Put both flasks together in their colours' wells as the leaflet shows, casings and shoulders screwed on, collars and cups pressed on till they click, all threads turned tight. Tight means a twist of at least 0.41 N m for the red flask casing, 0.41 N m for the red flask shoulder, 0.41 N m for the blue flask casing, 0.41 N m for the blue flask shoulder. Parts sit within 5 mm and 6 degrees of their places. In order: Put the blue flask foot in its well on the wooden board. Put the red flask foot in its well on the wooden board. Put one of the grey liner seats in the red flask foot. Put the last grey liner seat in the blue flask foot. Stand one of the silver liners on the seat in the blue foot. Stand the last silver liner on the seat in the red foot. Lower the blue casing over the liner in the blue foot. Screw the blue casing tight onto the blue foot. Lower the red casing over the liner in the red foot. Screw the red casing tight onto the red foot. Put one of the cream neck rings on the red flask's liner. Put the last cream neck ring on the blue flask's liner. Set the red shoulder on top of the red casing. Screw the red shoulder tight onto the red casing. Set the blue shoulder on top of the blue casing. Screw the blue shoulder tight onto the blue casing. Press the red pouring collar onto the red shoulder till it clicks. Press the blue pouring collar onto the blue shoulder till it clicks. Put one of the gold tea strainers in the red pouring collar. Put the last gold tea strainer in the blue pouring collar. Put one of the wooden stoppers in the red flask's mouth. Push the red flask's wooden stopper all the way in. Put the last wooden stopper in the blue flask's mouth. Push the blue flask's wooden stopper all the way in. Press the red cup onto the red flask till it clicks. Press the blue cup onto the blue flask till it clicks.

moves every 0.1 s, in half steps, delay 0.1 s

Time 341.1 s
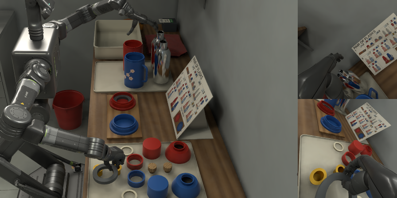C535 R471776519503600503564496577009t515534624i524556625m506558625r490542556l478542551e390692483 L499704702517599500401517500096t515533609i521373610m503372611r487372607l470378587e414697749

R518484614506516495500
R518484614506516495500
R519484612507516493500
R518484616507516493500
R519484612505518492500e561558515
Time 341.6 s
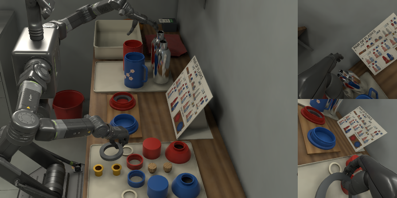C535 R476772552510599508574487566008t515534624i524556625m506558625r490542556l478542551e401703484 L499704702517599500401517500096t515533609i521373610m503372611r487372607l470378587e414697749

R521484612505518492500e572564524
R523484610507518491500e577572535
R521486610507518493500t502520493i498489496r500501500e580582545
R519484612507518493500e585586561
R518482614505516492500e588586576
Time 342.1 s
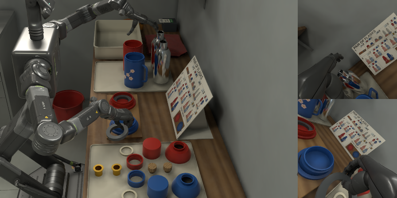C535 R482768581518598510582479553008t515534624i524556625m506558625r490543556l478542551e421722494 L499705702517599500401517500096t515533609i521373610m503372611r487372607l470378587e414697749

R519484612505516492500e585582590
R517486608505516492500e578574599
R512498589505512492500e557560587
R507516557503508494500t502521492i497488495m499491496
R502524524
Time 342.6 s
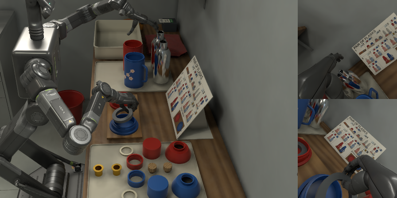C535 R486766608525596512587472541008t515534624i524556625m506558625r490543556l478542551e438739515 L500705702517599500401517500096t515533609i521373610m503372611r487372607l470378587e414697749

R499514506
Rt503521492m500491496
hold
R498498500
R502506498502500502500
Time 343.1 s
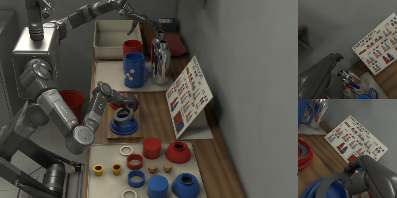C535 R487769610526596512587471540008t515534624i524556625m506558625r490543556l478542551e437741517 L500705702517599500401517500096t515533609i521373610m503372611r487372607l470378587e414697749

R508518497506500503500
R508528495506500503500
R504532496504500500500
R498528498
R496524498
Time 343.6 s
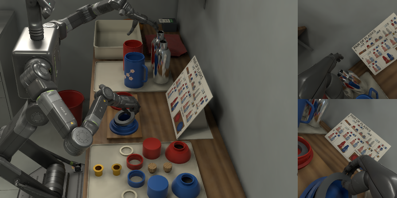C535 R488775610525596515587471539008t516534624i524556625m506558625r490543556l478542551e435743516 L500705702517599500401517500096t515533609i521373610m503372611r487372607l470378587e414697749

R494522497
R496522498
R498516498
hold
hold
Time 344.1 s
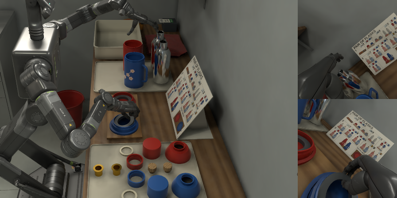C535 R488781609525596515587471539008t516534624i524556625m506558625r490543556l478542551e433745516 L500705702517599500401517500096t515533609i521373610m503372611r487372607l470378587e414697749

R498498500t501514496i498492497m500495498 L517504513500502500500t500498502i500504503m501504503r500502502l501503504
R498496500t500505499i499497499m500498499 L538512529500504500500t500492506i500509507m501509507r500508506l501508508
Rt500499500i500501500m500501500 L559520543500506500500t500489508i500513509m500513509r500511509l501511510
Ri500502500 L570524552500506500500t500490507i500513509m500512509r500511509l501511509
Rt500499500i500502500m500502500 L577526559500506498500i500512508m500512508r500511508l501511508e525504486
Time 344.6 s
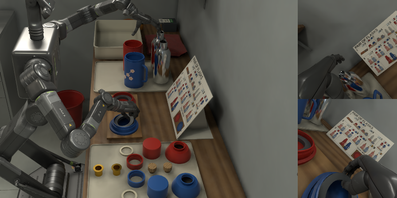C535 R488780609525596515587471539011t515531624i524557626m506559625r490543556l478542551e433745516 L508708709517599499401517503096t515525615i521383618m504383619r487381614l471387596e417699747

Rt500498500i500502500m500502500 L577526559500506498500t500496502i500512506m500512505r500513506l500510507
Rt500495500i500507500m500506500r500499501l500499501 L575524559502506498500t500497502i500514504m500514502r500514504l500509506
Rt500490500i500513500m500511500r500500503 L568524552502506498500t500494503i500512502m500513500r500513502l500508504
Ri500512500m500510500r500499504l501498505 L547524536t500492504i500509500m500512500r500511500l501508504
R498494496t500495500r500497504l501499504 L526524520t500492504i500505500m500506500r500511500l500507503
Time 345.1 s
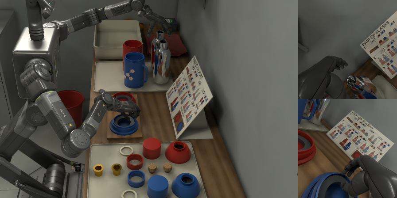C535 R488780609525596515587471539024t515526624i524564625m506566625r490542557l478541551e433745516 L527714723517599499402517508096t515518620i521402625m504401625r488399622l472401605e424700743

R495472492500498500500i499503500r500498506l501499506 L511514507500500498500t500490503i500505500m500506500r500504500l500501501
R494450481500494502500 Lt500490502i500505500m500504500r500505500l500502501
R488442455496486504500l500499504e498438448 Lt500492501l500502501
R480446424494478505500r500500502l500500502e477414422 L496498498t500491500
R474452405492474505500l500500501e454400408 Lt500496500
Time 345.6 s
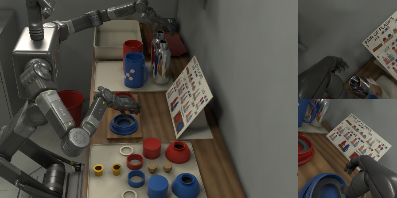C535 R486771603522596514585474546036t515521624i523572625m506572625r490540565l478539559e431733506 L530718726517598498402517508077t515502625i521411625m504411625r488410622l472408608e426701741

R472462401491472507500 Lt500496499
R472464399491470507500 L498496498t500499500i500501500
R472464399491470507500 Lt500494500i500504500m500502500
R472464399491470507500 Lt500498500i500500501m500501500
R472466401491470507500 Li500499500
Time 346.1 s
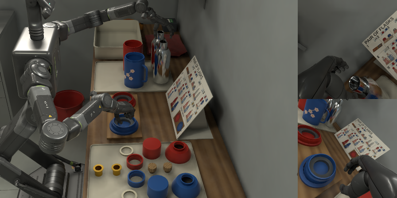C535 R479762577513598511571483568036t515521624i523572625m506572625r490540566l478539560e413709487 L530718725517598499402517508068t515495624i521413625m504412625r488411621l472408608e426701741

R472464401491470507500 Lm500499500
R472464399489470509500
R472464401489470509500
R472466403491470507500
R472466405491470507500
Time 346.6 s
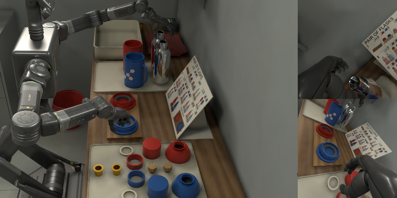C535 R472754554506600505554492584036t515521624i523572625m506572625r490540566l478539560e398698483 L530718725517598498402518508069t515495624i521411625m504411625r488411621l472408608e426701741

R473470413491470507500
R479486436493478507500
R487502459496486506500
R494506479
hold
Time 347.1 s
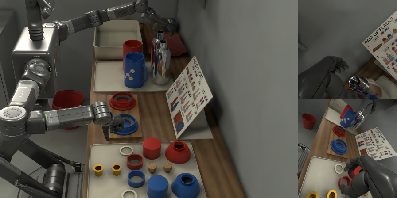C535 R467748534501600501536499593036t515521624i523572625m506572625r490540566l478539560e390693483 L530718725517598499402518508069t515495624i521411625m504411625r488411621l472408608e426701741

hold
R500500502
hold
hold
R498498500
L498498502
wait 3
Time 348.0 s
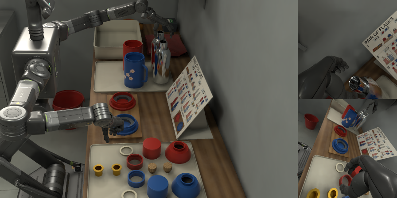C535 R467749533500600500535500594036t515521624i523572625m506572625r490540566l478539560e390693483 L530718725517598499402518508069t515495624i521411625m504411625r488411621l472408608e426701741

L498510500t500494500i500506500m500505500r500505500l500505501
L498520500
L498528500t500494500i500506500m500505500r500505500l500505500
L500528500t500499500i500501500m500500501r500504500l500503500
L500530500t500492500i500505500m500502500
L500530500t500498500i500501500m500502500
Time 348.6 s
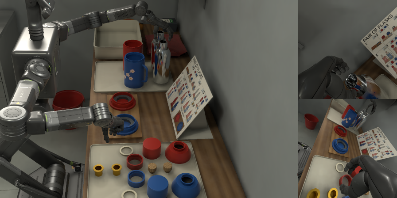C535 R467749533500600500535500594036t515521624i523572625m506572625r490540566l478539560e390693483 L530723725517598499402518508058t515490624i521418625m504416625r488417622l472415609e425704742

L498532500t500492500i500505500m500503500
L498530500t500502500i500499500
L498516502
Lt500504500
L500498500t500502500
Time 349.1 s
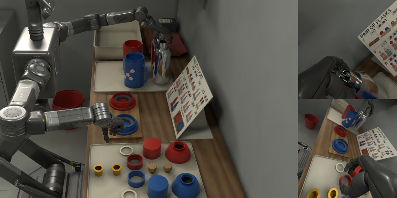C535 R467749533500600500535500594036t515521624i523572625m506572625r490540566l478539560e390693483 L530731725517598499402518508053t515487624i521419625m504419626r488418622l472416609e424707742

hold
Lt500497500i500503500m500503500r500503500l500502500
Lt500491500i500509500m500509500r500508500l500507500
Lt500488500i500512500m500512500r500512500l500511500
Lt500493500i500512500m500512500r500512500l500511500
Lt501495499i500501499m500500499r500504500l500505500
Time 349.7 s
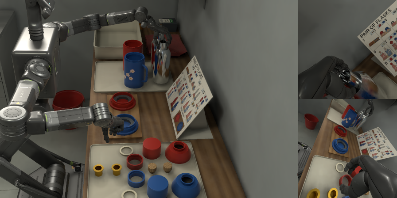C535 R467749533500600500535500594036t515521624i523572625m506572625r490540566l478539560e390693483 L530730725518598499402518508042t515484625i521427626m504427626r488430622l472427610e424707742

Lt502483497i500505499m500501498
Lt503471493i499510497m500503497
Lt502471493i499514497m500508498
Lt502472492i499518496m500511497r500501500l500501500
Lt502473493r500502500l500502500
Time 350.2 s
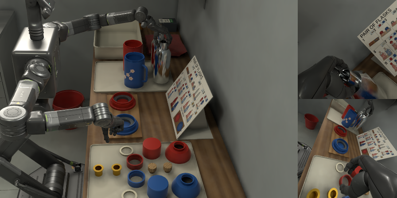C535 R467749533500600500535500594036t515521624i523572625m506572625r490540566l478539560e390693483 L530731725517598499402517508040t515480624i521424625m504425625r488430622l472428610e424707742

hold
hold
hold
hold
hold
hold
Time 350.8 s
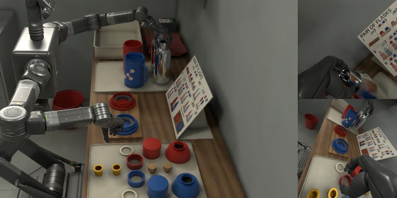C535 R467749533500600500535500594036t515521624i523572625m506572625r490540566l478539560e390693483 L530731725517598499402517508040t515480624i521425625m503425625r488432622l472430610e424707742

L498494500
L496476500
L494452496
L489424485e504466500
L482406472498502498500
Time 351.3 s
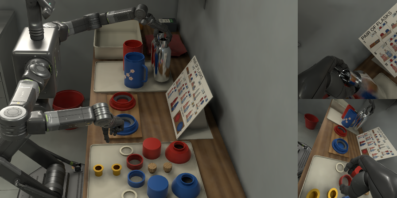C535 R467749534500600500535500594036t515521624i523572625m506572625r490540566l478539560e390693483 L530723724517598498402517508040t515481624i521425625m503426625r488432622l472430610e424703742

L475398462
L472396451500502498500
L470398449500502498500
R498500500 L468400451500502498500
L466404447500504496500
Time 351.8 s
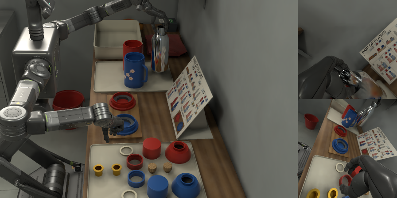C535 R467749533500600500535500594036t515521624i523572625m506572625r490540566l478539560e390693483 L523698712519598498402519510040t515481624i521425625m503426625r488432622l472430610e427694741

L463412439500504496500e507462493
R498498500 L454440426498504496500e504470494
L445464413498504496500e498486500
L442492405498504496500e500498500
L444506405499504494500e502502500
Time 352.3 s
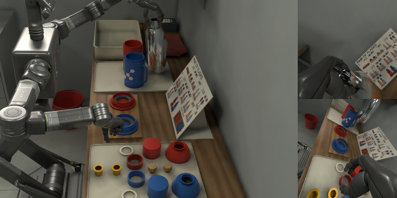C535 R467749533500600500535500594036t515521624i523572625m506572625r490540566l478539560e390693483 L513685694523597497404523513040t515481624i521425625m503426625r488432622l472430610e428688739

L444518407498504496500t501472492m501510498
L446524409498504496500
L445528411498504496500
L444528409498504496500
L444528409498504496500
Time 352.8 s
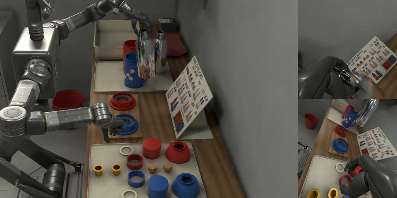C535 R467749533500600500535500594036t515521624i523572625m506572625r490540566l478539560e390693483 L498691670527596495405527516040t514481624i521425625m504425626r488432622l472430610e430690738

L444528407499506494500
L446528409499506494500e535494463
L445526411498504496500
L446526409498504496500
L446528409498504496500
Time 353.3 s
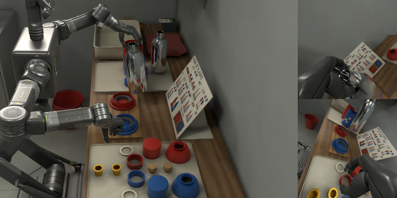C535 R467749533500600500535500594036t515521624i523572625m506572625r490540566l478539560e390693483 L483700642531595493407532520040t514481624i521425625m504425626r488432622l472430610e441689726

L446528409499504494500
L444528409499504494500
L443528411499504494500e546488408
L447526415498504496500e536472407
L454524426498504496500e521452419
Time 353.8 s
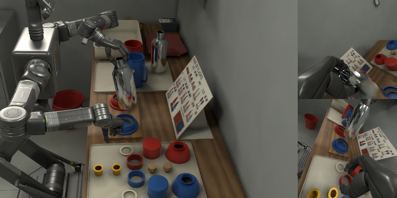C535 R467749533500600500535500594036t515521624i523572625m506572625r490540566l478539560e390693483 L471708621535593491410536522040t514481624i521425625m504425626r488432622l472430610e452688708

L461524438500504496500e510442429
L473526462t504472493e502450452
L485526483e498468472
L494518497498500500500e499484492
Le498492496
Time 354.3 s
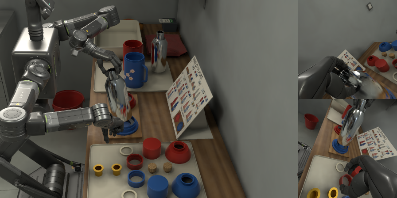C535 R466749533500600500535500594036t515521624i523572625m506572625r490540566l478539560e390693483 L463716608537593490411538524040t515481624i521425625m504426626r488432622l472430610e454677693

hold
hold
hold
hold
L508508503498500498500
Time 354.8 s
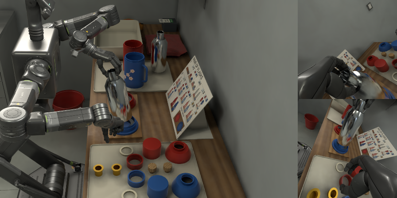C535 R467749533500600500535500594036t515521624i523572625m506572625r490540566l478539560e390693483 L464716608537593490411538524040t515481624i521425625m504426626r488432622l472430610e454676693

L516518503
L512522505498500498500
L499518506
L488514505
L484508505
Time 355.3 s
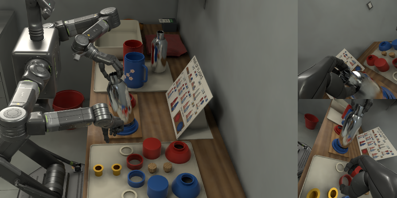C535 R467749533500600500535500594036t515521624i523572625m506572625r490540566l478539560e390693483 L465721609537592489411539524040t515481624i521425625m504426626r488432622l472430610e455680694

L488508505t501472492m501510497
L496510504
L508510501502500502500
L520506496501500508500
L531502495503500512500e499502508
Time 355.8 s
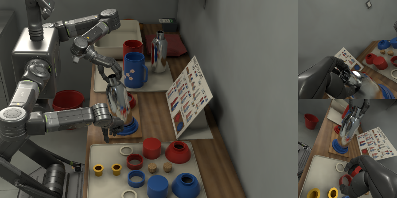C535 R467749533500600500535500594036t515521624i523572625m506572625r490540566l478539560e390693483 L465724609535593490410536524040t514481624i521425625m504425626r488432622l472430610e455682693

L537498493503500514500e497496506
L541500491505500516500
L541504491505500516500
L537504493503500516500
L531504495503500512500
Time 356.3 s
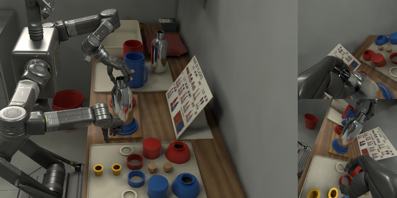C535 R467749533500600500535500594036t515521624i523572625m506572625r490540566l478539560e390693483 L474725606522597494406523525040t514480624i521425625m504425626r488432622l472430610e455682694

L518502498501500506500
L506502501
Lt503473493
L500500504
L500502504500500500500t502479495i499513497m500508497
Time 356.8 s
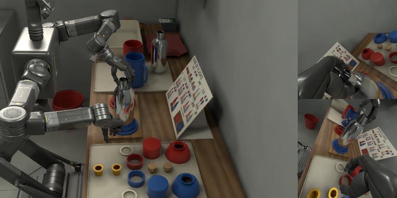C535 R466749533500600500535500594036t515521624i523572625m506572625r490540566l478539560e390693483 L477726605518598495405518525040t514481624i521425625m504425626r488432622l472430610e456683694

L502500502t500493499i500505499m500503499
L502496502t499500500i500499500m500499500r500499500l500499500
Lt499501500i500499500m500499500r500498500l500498500
Lt500501500i500498500m500498500r500497500l500497500
Lt500502500i500498500m500498500r500497500l500497500
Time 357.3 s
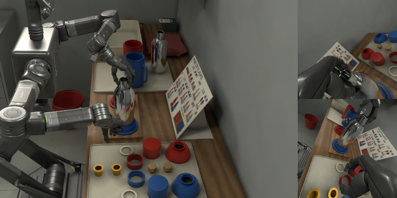C535 R467749533500600500535500594036t515521624i523572625m506572625r490540566l478539560e390693483 L478725605517598495405518525045t514483624i521423625m504423626r488430622l472428610e456683694

L499494506t500506500i500495500m500495500r500493500l500493500
L502478518500498500500t500511500i500490500m500490500r500485500l500486500
L509464535500496500500t500512500i500488500m500488500r500483500l501485499
L520470566500492500500t501508500i500493500m500492500e479482554
L530482595500488500500
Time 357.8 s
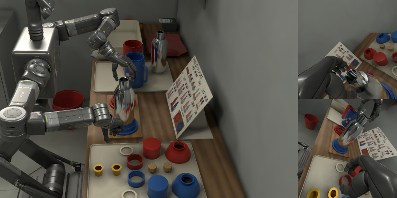C535 R467749533500600500535500594036t515521624i523572625m506572625r490540566l478539560e390693483 L480720613518598495404518522070t514495625i521410626m504411626r488412622l473411609e453680701

L533494609500486500500l500499500
L535494611500486500500
L535496609500486500500t500499500l500499500
L535496609500486500500l500498500e451510578
L533496609500486500500e448508572
